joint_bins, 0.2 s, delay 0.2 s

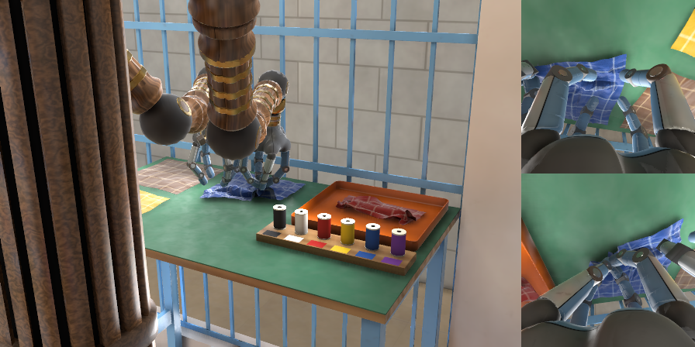R joints -36 30 18 69 -2 -95 -26, 690 80 37, 0 14 -99, 70 71 10, 0, tips 0 0 179, 14 1 172, 2 13 175, -13 2 171. L joints -48 35 74 86 -34 -95 -54, 681 227 37, 2 0 -100, -88 48 -1, 64, tips 0 41 179, 41 0 179, 0 -42 179, -41 0 179. Torso joints 515. Base. Camera -643 -750 618, 80 50 -33, 52 -85 -2

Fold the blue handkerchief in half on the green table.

128 128 128 128 128 128 128 0 128 128 128 128 128 128 128 128 128 128 128 128 128 128 128 128 127 127 130 83 128 128 128 128 128 128 128 128 128 128 128 128 128 128 128 128
